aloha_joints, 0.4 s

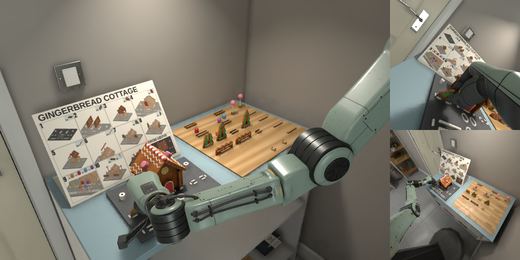R joints -85 34 50 -67 -82 88, 356 615 59, 50 -3 -87, 86 8 50, 0, tips 20 46 149, 22 65 151, 8 54 76, -13 52 67. Torso joints 729. Camera -253 689 631, 80 -32 -50, -39 -92 -4
[-1.476, 0.600, 0.873, -1.177, -1.423, 1.540, 0.00, 0.020, 0.046, 0.149, 0.022, 0.065, 0.151, 0.008, 0.054, 0.076, -0.013, 0.052, 0.067, 0.729]

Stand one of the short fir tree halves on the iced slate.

[-1.483, 0.642, 0.794, -1.183, -1.439, 1.517, 0.00, 0.022, 0.057, 0.146, 0.024, 0.054, 0.147, 0.008, 0.053, 0.076, -0.013, 0.052, 0.067, 0.729]
